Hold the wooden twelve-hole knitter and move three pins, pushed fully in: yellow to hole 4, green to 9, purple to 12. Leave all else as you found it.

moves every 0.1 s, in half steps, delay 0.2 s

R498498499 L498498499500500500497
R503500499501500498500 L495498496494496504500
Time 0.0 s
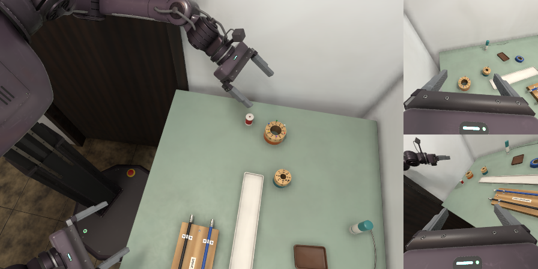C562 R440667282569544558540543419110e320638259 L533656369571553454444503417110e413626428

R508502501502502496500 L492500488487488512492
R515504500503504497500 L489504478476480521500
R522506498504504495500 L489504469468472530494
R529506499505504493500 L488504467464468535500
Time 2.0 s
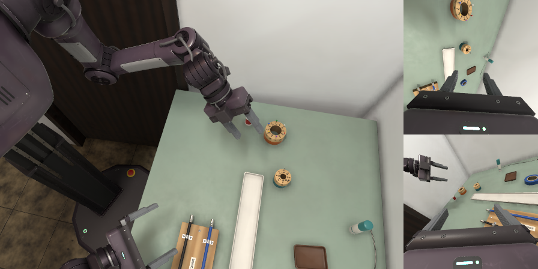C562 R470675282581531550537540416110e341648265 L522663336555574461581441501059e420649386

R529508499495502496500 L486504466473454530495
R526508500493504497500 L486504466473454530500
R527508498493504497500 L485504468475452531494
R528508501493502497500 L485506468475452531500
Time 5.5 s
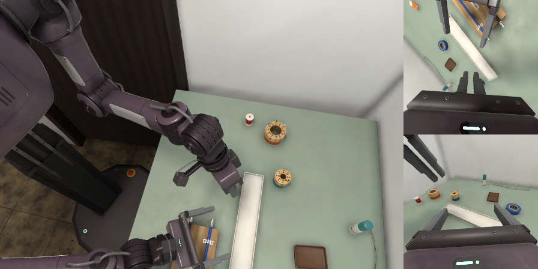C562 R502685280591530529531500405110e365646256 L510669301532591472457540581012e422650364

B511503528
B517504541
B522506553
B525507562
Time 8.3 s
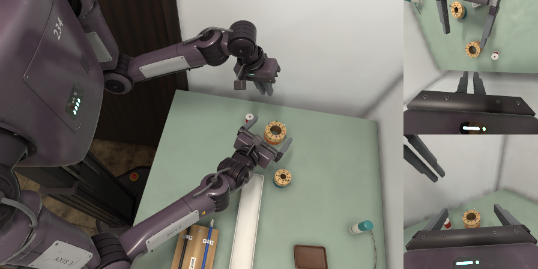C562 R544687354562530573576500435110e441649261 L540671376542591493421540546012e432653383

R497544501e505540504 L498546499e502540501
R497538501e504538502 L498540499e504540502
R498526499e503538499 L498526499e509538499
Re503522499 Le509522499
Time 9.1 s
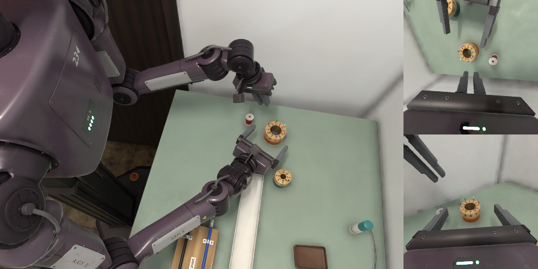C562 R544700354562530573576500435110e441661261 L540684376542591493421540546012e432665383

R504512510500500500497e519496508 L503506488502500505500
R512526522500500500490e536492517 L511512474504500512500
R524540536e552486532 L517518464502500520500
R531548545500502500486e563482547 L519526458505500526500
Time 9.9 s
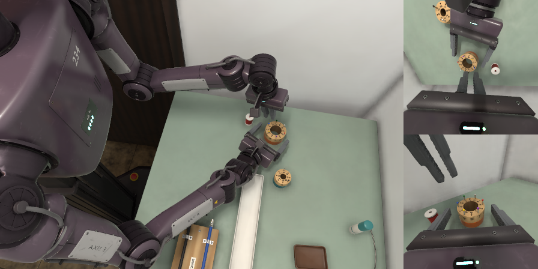C562 R552712364562530572576500435096e456657271 L545692366520598497414519547012e449661383

R504502506499500502460 L496542490504500521500
R500500500499500502460 L495532496503500514500
R498500499500500500460 L496516498501500507500
R496500498498500499490
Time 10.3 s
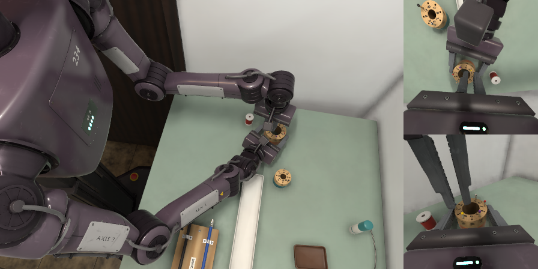C562 R554713367562531572576500435069e458655274 L545702362502600500412502547012e456658381

R496500498498500499490
R496500498500500500490
hold
hold
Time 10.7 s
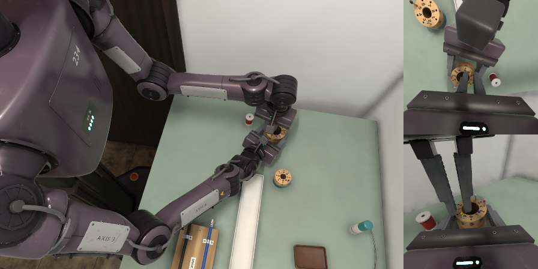C562 R554713367562530572576500435069e458655274 L545703362500600500412500547012e457658381

hold
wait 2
L498510499
L498518499
L498518499
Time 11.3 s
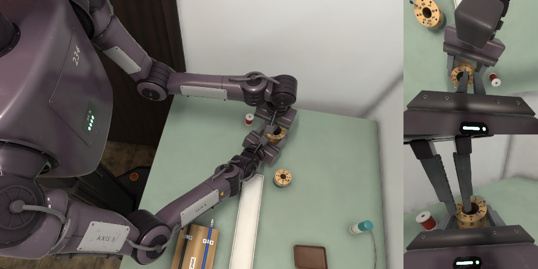C562 R554713367562530572576500435069e458655274 L545704362500600500412500547012e457658381

L498512499
L498506499
hold
hold
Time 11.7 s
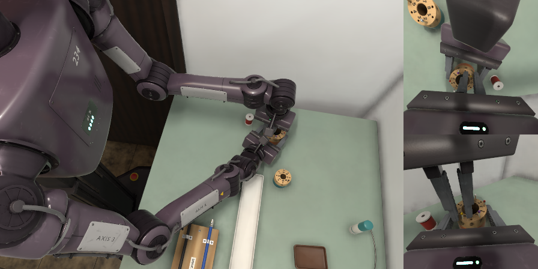C562 R554713367562530572576500435069e458655274 L545707362500600500412500547012e456658381

L498498499498500499488
hold
hold
hold
hold
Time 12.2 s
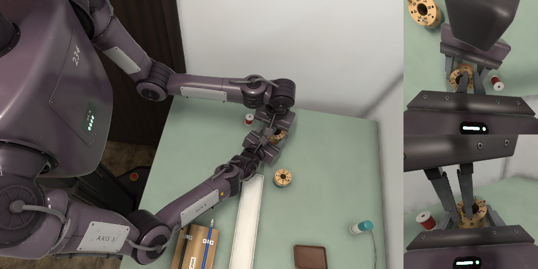C562 R554713367562530572576500435069e458655274 L545707362500600499412501547012e456658381

hold
L497496501
L497490501
L498482499
L498472499
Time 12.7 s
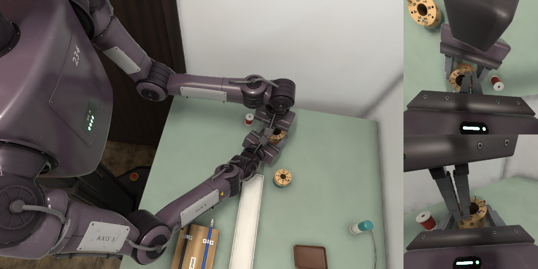C562 R554713367562530572576500435069e458655274 L545707362500600499412501547003e456658381

L498468499
L504476500500496500500
L514488502500488500500
L526490504502480501500
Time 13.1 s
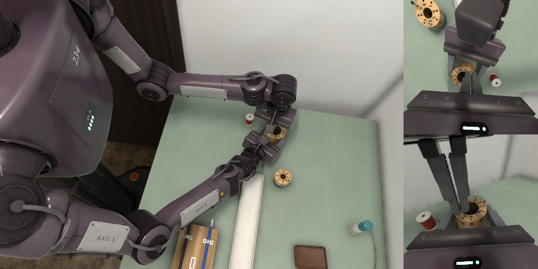C562 R554713367562530572576500435069e458655274 L545702362500600499412501547003e457657381

L537490504500474500500
L542494504501470498500
L540500503501470498500
L533504505500476500500
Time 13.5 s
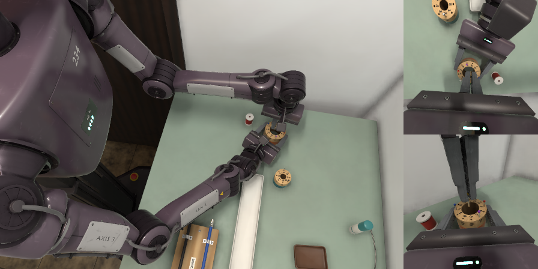C562 R554713367562530572576500435069e458655274 L553700363500600499405500531003e464653380

L525506502500482500500
L513510499501490498500
L503510499
L496506500
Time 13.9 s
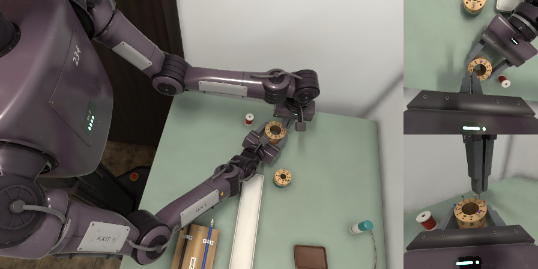C562 R554713367562530572576500435069e458655274 L560702364500600500401500515003e470649379

hold
hold
L498498499
hold
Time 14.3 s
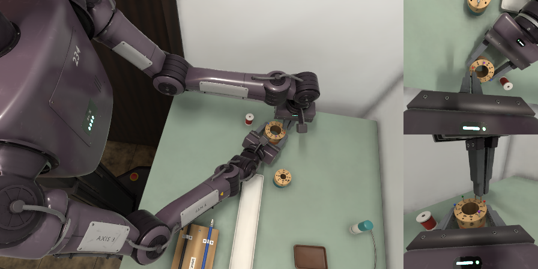C562 R554713367562530572576500435069e458655274 L560703364500600500401500515003e470649379

L498500499
L498502499
L498504499
L498506499
L498508499
L498508499
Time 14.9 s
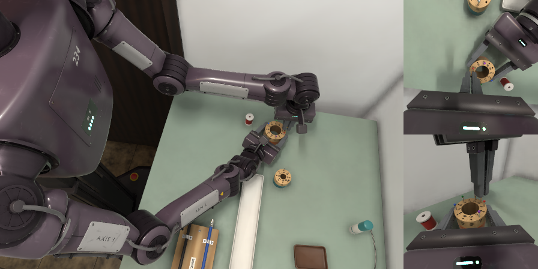C562 R554713367562530572576500435069e458655274 L560704364500600500401500515003e470649379

hold
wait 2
L496506498
L496510500
L496518500
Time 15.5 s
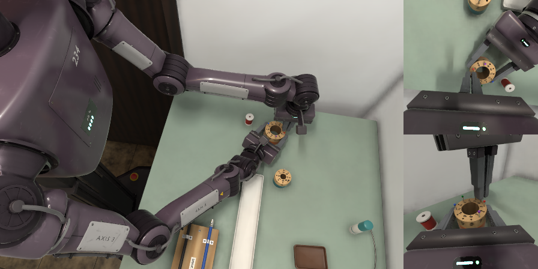C562 R554713367562530572576500435069e458655274 L560705364500600500401500515003e470649379

L496524500
L496516498
hold
hold
